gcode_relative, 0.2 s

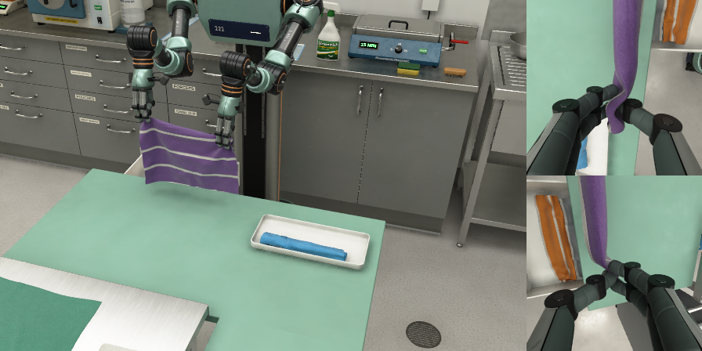R 654 -122 1105, 28 7 -96, 96 0 28, 0, tips 0 -6 144, 12 2 147, -12 2 146. L 655 133 1061, 23 -8 -97, -97 1 -23, 0, tips 0 7 146, 12 -3 147, -12 -5 148. Base. Camera 1994 646 1884, -80 -24 -55, -29 96 1

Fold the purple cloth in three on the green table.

T1 G91 G1 X-10.6 Y-0.6 Z-8.6 A0.1 B0.9 C0.0 S0.0
T2 G91 G1 X-9.2 Y0.6 Z-12.1 A0.2 B0.3 C-0.1 S0.0
